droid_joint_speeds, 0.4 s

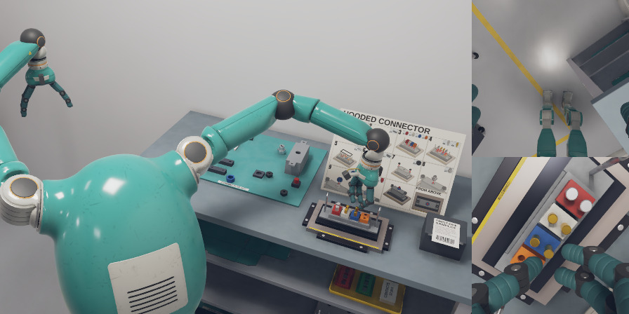R joints 149 103 69 73 68 83 42, -147 -712 102, 4 1 -100, 98 -19 4, 13, tips 0 -16 145, 12 18 147, -12 11 145. L joints 128 45 -73 64 -73 109 -39, 552 98 274, 0 0 -100, 0 -100 0, 126, tips 0 75 145, 12 -74 147, -12 -74 147. Torso joints 434. Base. Camera -999 208 1031, 73 -40 -55, -46 -89 4

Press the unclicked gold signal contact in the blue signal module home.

[0.01, -0.17, 0.13, 0.14, -0.14, -0.15, 0.08, 0.86, 0.000, 0.000, 0.000, 0.000, -0.007, 0.000, 0.000, 0.004, 0.001, 0.00, 0.00, 0.00, 0.00, 0.00, 0.00, 0.00, 0.00, 0.000, 0.000, 0.000, 0.000, 0.000, 0.000, 0.000, 0.000, 0.000, 0.000, 0.000, 0.000, 0.000]
